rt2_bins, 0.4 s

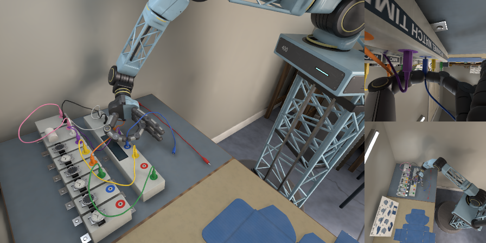R 784 90 80, -5 90 -43, -100 -5 1, 0, tips 0 -13 156, 30 119 162, 0 9 158, -30 120 161. Base. Camera 756 662 612, -22 -76 -61, -97 21 9

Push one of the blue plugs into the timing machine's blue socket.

0 128 128 120 128 128 128 255 128 128 128 128 120 133 128 128 128 128 121 133 128 128 128
